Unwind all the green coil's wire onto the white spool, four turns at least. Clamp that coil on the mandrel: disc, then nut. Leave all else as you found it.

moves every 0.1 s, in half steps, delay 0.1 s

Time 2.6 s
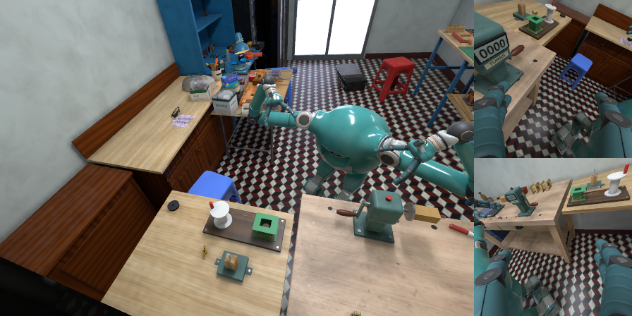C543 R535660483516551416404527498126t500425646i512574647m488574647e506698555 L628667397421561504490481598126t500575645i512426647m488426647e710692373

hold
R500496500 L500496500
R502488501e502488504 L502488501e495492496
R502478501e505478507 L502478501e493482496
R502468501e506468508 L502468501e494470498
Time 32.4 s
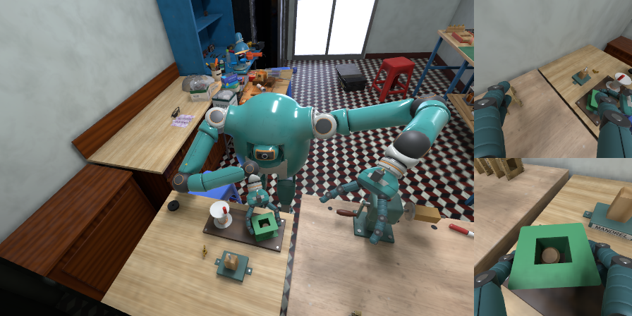C543 R503700359515564425402500481092t500444646i512553647m488553647e420673403 L556632326432558455445500584126t500575646i512426647m488426647e645612406

Rt500498500
R500500500t500501500i500496500m500496500
Rt500504500i500496500m500496500
Rt500506500i500496500m500496500
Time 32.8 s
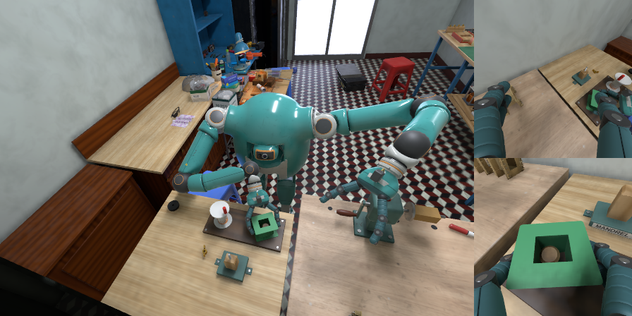C543 R503700359515564425402500480087t500447646i512551647m488551647e420673403 L556632326432558455445500584126t500575646i512426647m488426647e645612406

Rt500504500i500496500m500496500
Ri500496500m500496500
Rt500502500i500495500m500495500
Rt500503500i500495500m500495500
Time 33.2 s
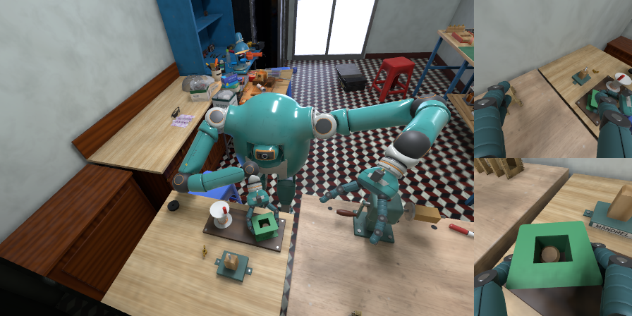C543 R503700359515564425402500480078t500451646i512547647m488547647e420673403 L556632326432558455445500584126t500575646i512426647m488426647e645612406

Rt500503500i500495500m500495500
Rt500503500i500495500m500495500
Rt500503500i500495500m500495500
Rt500503500i500495500m500495500
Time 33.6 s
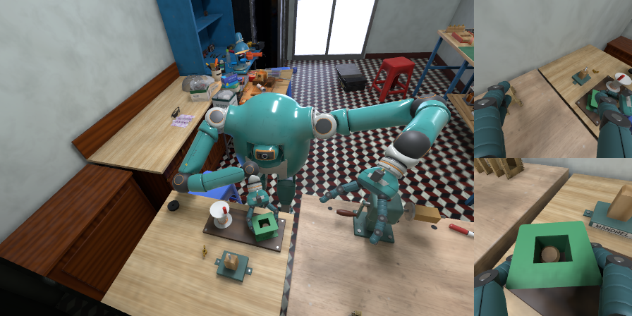C543 R503700359515564425402500481068t500455646i512540647m488541647e420673403 L556632326432558455445500584126t500575646i512426647m488426647e645612406

Rt500505500i500500499m500500499
Rt500502500i500498500m500498500
Rt500508499i500493499m500493499
Rt500513498i500487498m500487498
Rt500515498i500486498m500486498
Rt500517498i500484498m500484498
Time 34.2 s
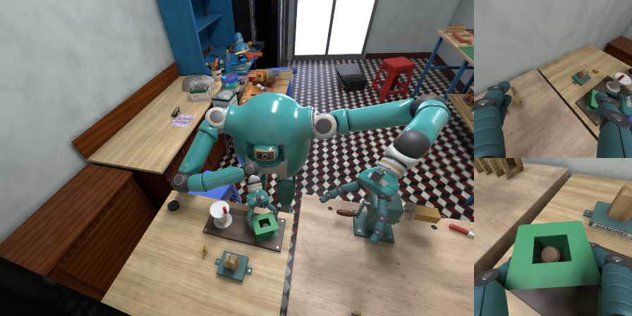C543 R503700359515564425402500481061t500460645i512538646m488538646e420673403 L556632325432558455445500584126t500575646i512426647m488426647e645612406

R500496500
R500490500i500485498
R500476500
R500464500
R499448502
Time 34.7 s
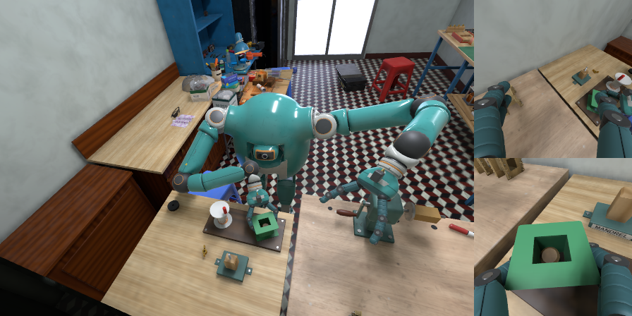C543 R503697359515564425402500480061t500460645i512537647m488538647e420671402 L556632325432558455445500584126t500575646i512426647m488426647e645612406

R499438502
R502434501
R502436501
R502452501e504462485
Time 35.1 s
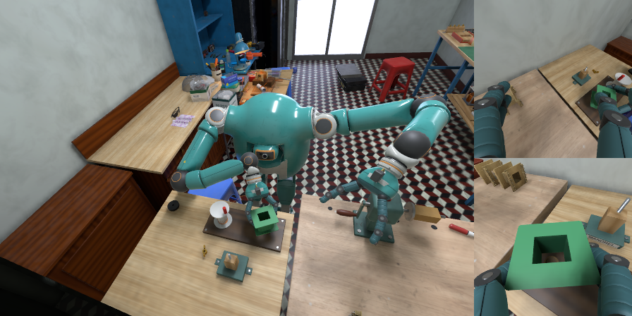C543 R503685359515564425402500481061t500460645i512537647m488538647e422663398 L556632325432558455445500584126t500575646i512426647m488426647e645612406

R500470500e500466490
R499486502e498480496
R499496502e498494499
hold
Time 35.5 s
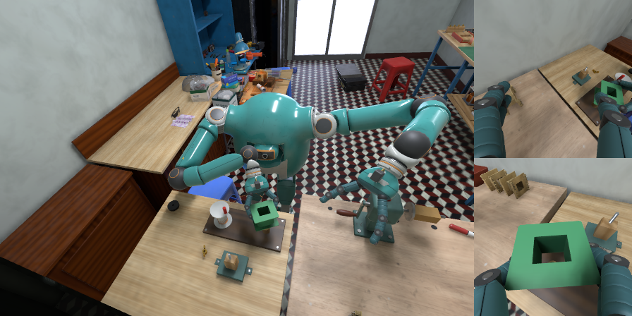C543 R503679359515564425402500481061t500460645i512537647m488538647e421659397 L556632325432558455445500584126t500575646i512426647m488426647e645612406

hold
R496494489500502500500
R488490477500508500500
R471484463502516501500
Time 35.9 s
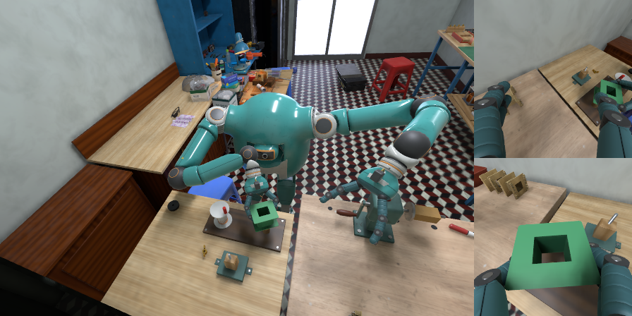C543 R502678357513564425401500483061t500460645i512537647m488538647e421658396 L556632326432558455445500584126t500575646i512426647m488426647e645612406

R454480452502522501500e482464500
R439476448503526500500e475450503
R432472447501530498500e475458505
R430474443500532500500e482470506
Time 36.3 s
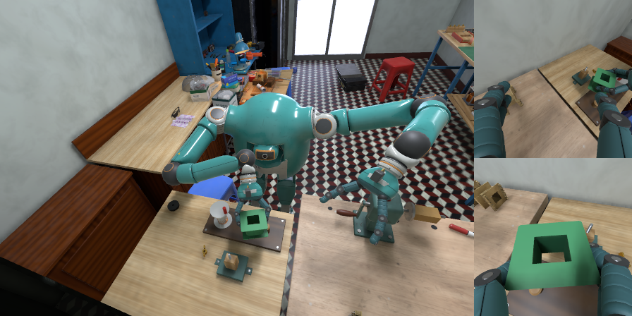C543 R491675347501566425400500499061t500460645i512537647m488538647e418652397 L556632325432558455445500584126t500575646i512426647m488426647e645612406

R431476439499532502500e486456504
R434484436499532502500e490460502
R434494436499532502500e494480501
R446508449497526500500
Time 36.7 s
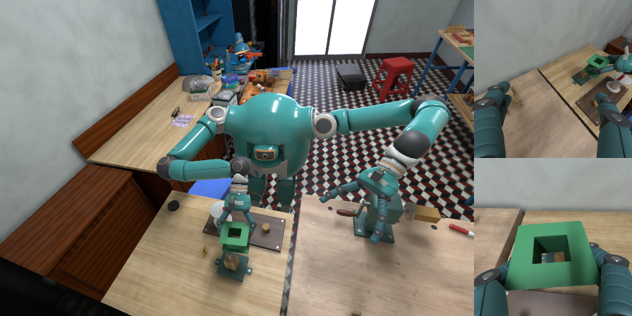C543 R474671332480565427403499526061t500460645i512537647m488538647e415643398 L556632325432558455445500584126t500575646i512426647m488426647e645612406

R461518466497518500500
R481528482
R494534495500502500500
R500532500
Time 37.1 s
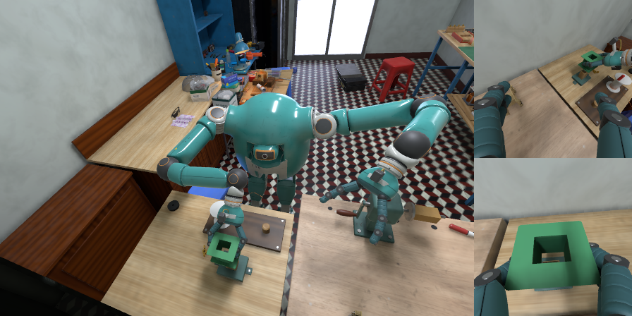C543 R468677327474565428406499534061t500460645i512537647m488538647e415646398 L556632325432558455445500584126t500575646i512426647m488426647e645612406

R500524500
R502516501
R502506501
R502502501
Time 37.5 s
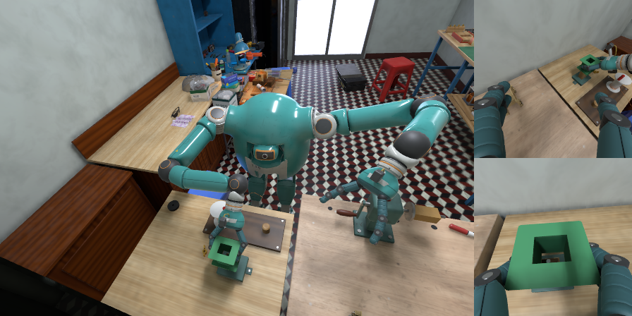C543 R468681327474564428406499534061t500460645i512537647m488538647e415648398 L556632325432558455445500584126t500575646i512426647m488426647e645612406

hold
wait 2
R503498503
R506500502
R506502502
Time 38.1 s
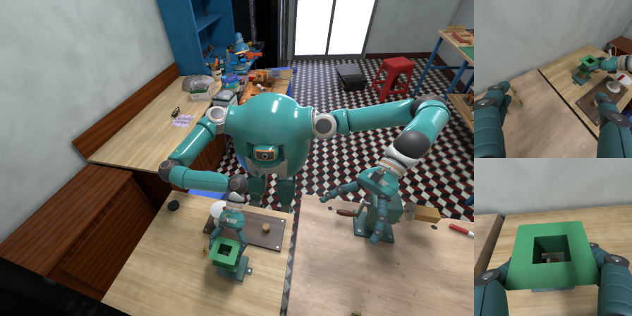C543 R468681327474565428406499534061t500460645i512537647m488538647e415649398 L556632325432558455445500584126t500575646i512426647m488426647e645612406

R506506502500502500500
R506510502
R504514501
R502518501
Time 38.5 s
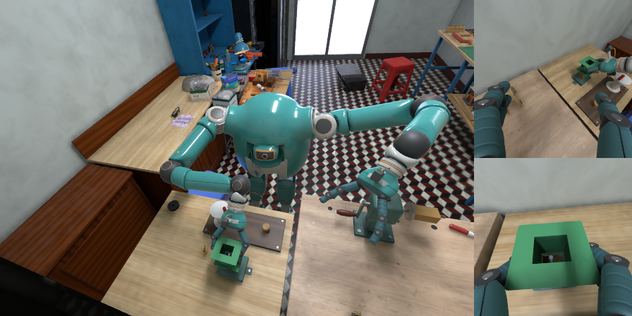C543 R469683327473565429406499535061t500460645i512537647m488538647e416650398 L556632325432558455445500584126t500575646i512426647m488426647e645612406

R502524501
R502532501
R500538500
R500540500
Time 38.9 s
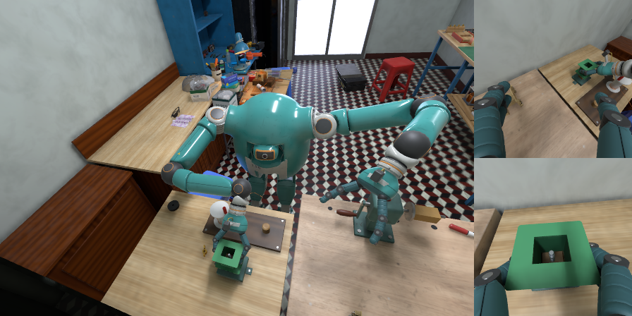C543 R470690327473564428406499535061t500460645i512537647m488538647e416654398 L556632325432558455445500584126t500575646i512426647m488426647e645612406

R500536503
R500530503
R499522502
R499514502
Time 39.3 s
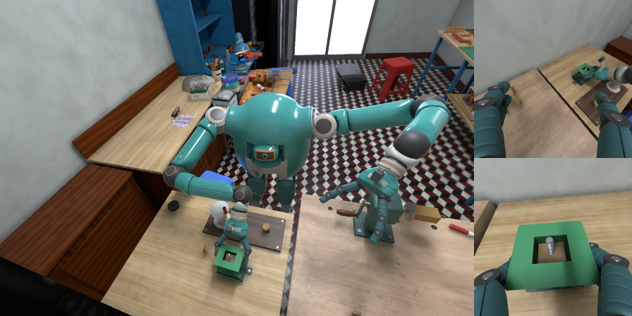C543 R470698327473565428406499535061t500460645i512537647m488538647e417658399 L556632325432558455445500584126t500575646i512426647m488426647e645612406

R500506500
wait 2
R500500500t500513498i500489498m500489498
Rt500504500i500496500m500496500
Rt500499500i500501500m500501500
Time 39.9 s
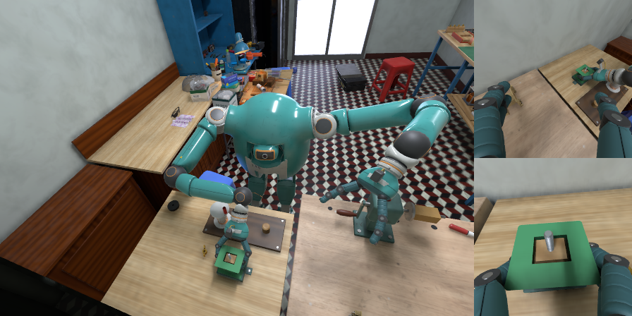C543 R470699327473564428406499535064t500458645i512539647m488539647e417658399 L556632326432558455445500584126t500575646i512426647m488426647e645612406

Rt500498500i500502500m500502500
Rt500497500i500503500m500503500
Rt500496500i500504500m500504500
Rt500488500i500512500m500512500
Rt500481500i500519500m500519500
Rt500486500
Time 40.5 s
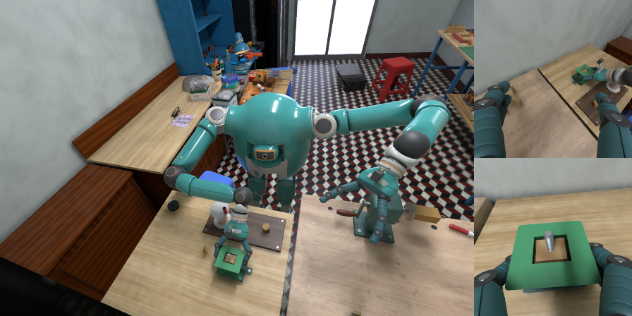C543 R470699327473564428406499535088t500446646i512551647m488551647e417658399 L556632326432558455445500584126t500575646i512426647m488426647e645612406

Rt500493500
Rt500499500
hold
hold
hold
